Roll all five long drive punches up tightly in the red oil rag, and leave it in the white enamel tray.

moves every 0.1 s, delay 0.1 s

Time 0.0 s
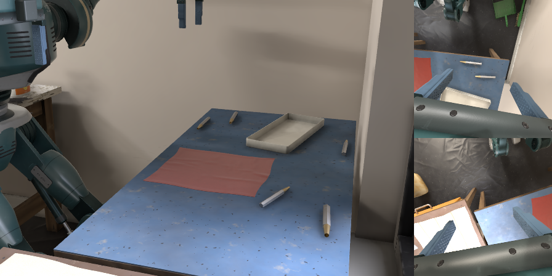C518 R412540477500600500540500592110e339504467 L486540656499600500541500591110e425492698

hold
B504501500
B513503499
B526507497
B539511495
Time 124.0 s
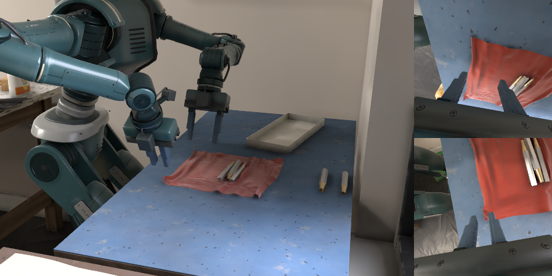C518 R475604521516588546595500468021e400529470 L498604557488594467594500466060e518558650

R532501496506502498500 L536502457512502495500
R525500497505502498500 L529502464510502496500
R517500498 L521501474507501496500
R509500499502501499500 L512500487
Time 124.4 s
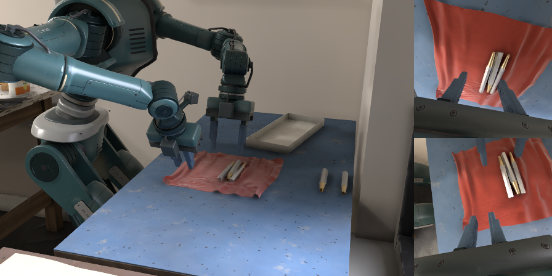C518 R488604519519583553594500465021e410533467 L512604540493598484593501464060e514551624

hold
L502501500
L500501500500500500500
hold
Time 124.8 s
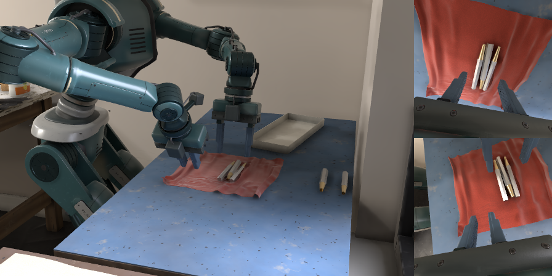C518 R490604519521581554593500464021e412533467 L515604536495599487593500464060e511549619

L500500500
hold
L501506500
L501517499
L500523499
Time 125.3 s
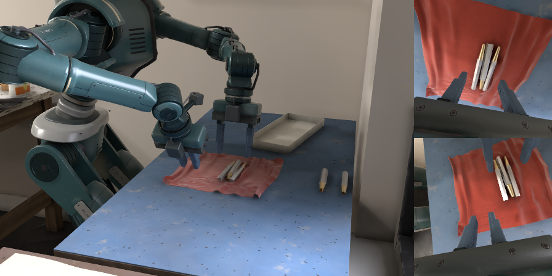C518 R490604519521581554593500464021e412533467 L515605536495599487593500464060e511549619

L500523500
L500516501500500500489
L501508500
L501502500500500499479
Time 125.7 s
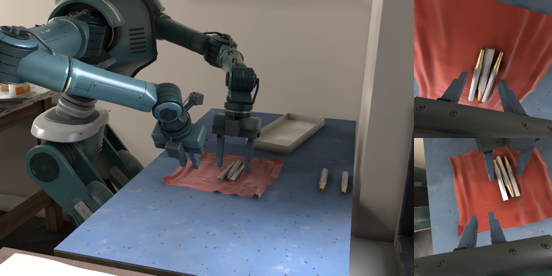C518 R490604519521582554593500464021e412533467 L515614536494599487593501464059e509554618

L501500499
L502500500
hold
hold
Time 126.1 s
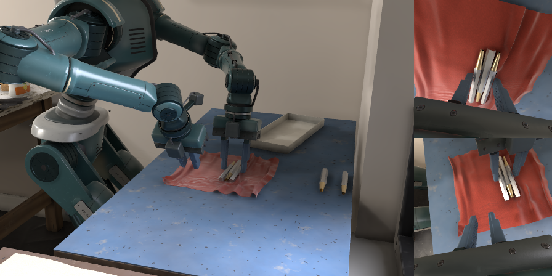C518 R490604519521582554593500464021e412533467 L516614536495599487593500464040e509554618

hold
L500499500500500500508
hold
L500494500
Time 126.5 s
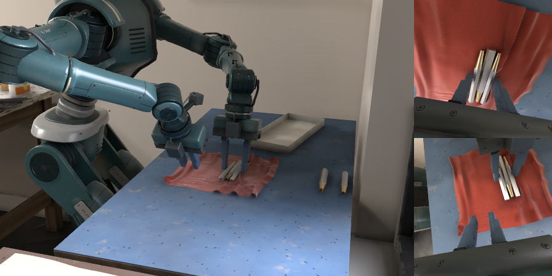C518 R490604519521582554593500464021e412533467 L516614536495599487593500464043e509554618

L500486500e503491500
L499481502499500501474e506488504
L497482507498500501500
R501501501498500501500 L494488517495499502500
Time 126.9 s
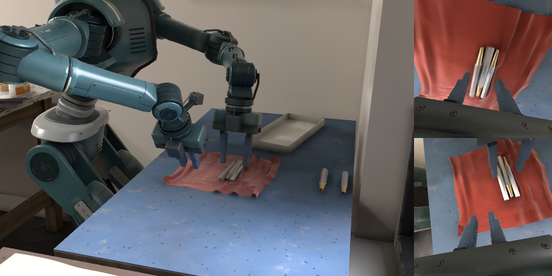C518 R490604519521581554593500464021e412533467 L516609536495599487593500464047e510551619

R503503503495500502500 L489495531490500504500
R505504506493500503500 L486500542487500505500
R507505508491500503500 L484502546486500506500
R506505507491500503500 L485502540488500505500
